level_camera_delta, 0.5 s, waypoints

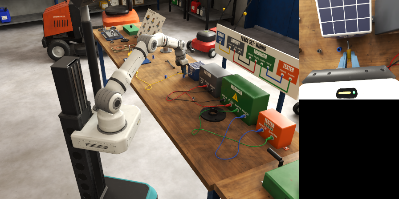R 211 887 1791, 20 98 8, 37 0 -93, 13. Base. Camera 1801, -2 53 85, 100 5 0

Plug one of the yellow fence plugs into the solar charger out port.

R517508507505500488488 B500500500
